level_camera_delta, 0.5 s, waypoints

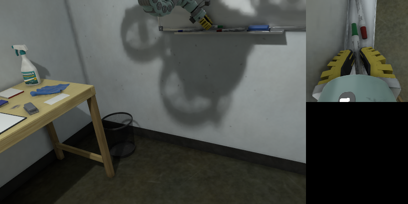R 282 316 1550, 62 78 -8, -32 16 -93, 13. Camera 1273, -6 44 90, 99 13 0

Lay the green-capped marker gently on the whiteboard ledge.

R500510502500500500497
